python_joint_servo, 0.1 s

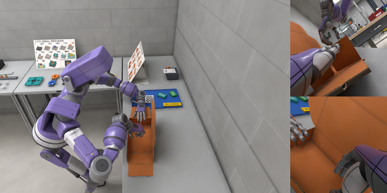R joints 91 49 -78 134 43 -78 68, 418 -69 112, -7 6 -100, 95 32 -5, 35, tips 15 21 124, 24 72 125, 7 72 125, -10 40 66. L joints 60 53 -57 75 144 -66 -108, 439 169 -4, 1 -60 -80, -2 80 -60, 30, tips 56 -103 74, 26 -144 96, 4 -153 102, -19 -145 95. Torso joints 418. Base. Camera 465 -899 1093, 1 78 -62, 100 -1 0
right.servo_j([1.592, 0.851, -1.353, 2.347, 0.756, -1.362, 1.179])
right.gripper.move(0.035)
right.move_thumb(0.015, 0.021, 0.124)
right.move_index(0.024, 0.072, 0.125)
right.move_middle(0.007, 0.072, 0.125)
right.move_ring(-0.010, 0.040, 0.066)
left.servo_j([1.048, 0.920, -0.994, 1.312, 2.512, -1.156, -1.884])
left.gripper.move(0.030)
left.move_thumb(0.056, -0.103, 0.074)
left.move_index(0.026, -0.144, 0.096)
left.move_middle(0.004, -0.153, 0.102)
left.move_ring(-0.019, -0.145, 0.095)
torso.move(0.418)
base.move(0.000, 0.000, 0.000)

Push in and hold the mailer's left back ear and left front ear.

right.servo_j([1.607, 1.118, -1.320, 2.298, 1.012, -1.033, 0.780])
right.move_index(0.024, 0.071, 0.125)
right.move_middle(0.006, 0.072, 0.124)
left.servo_j([1.052, 0.916, -1.014, 1.309, 2.473, -1.141, -1.879])
left.gripper.move(0.016)
left.move_index(0.036, -0.132, 0.107)
left.move_ring(-0.024, -0.139, 0.102)
